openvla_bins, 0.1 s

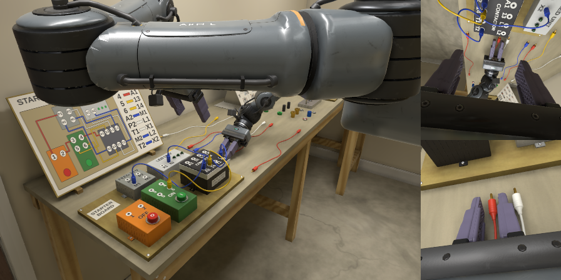R 48 55 1076, -52 75 -41, -80 -26 53, 23. L -48 -73 785, 29 61 74, -80 -26 53, 75. Base. Camera 1353, 0 -90 -43

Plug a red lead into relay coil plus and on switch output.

128 128 128 128 128 128 1 128 128 128 128 128 128 204 128 128 128
